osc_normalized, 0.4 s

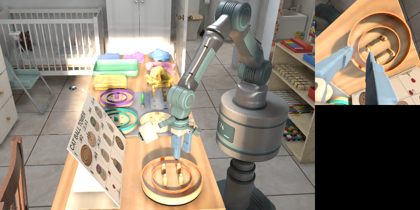R 553 246 109, 1 0 -100, 93 36 1, 39. Base. Camera 977 1077 823, -33 -82 -47, -93 37 1

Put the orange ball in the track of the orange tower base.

[-0.268, -0.525, 0.047, 0.002, 0.005, 0.093, 0.13, 0.000, 0.000, 0.000]
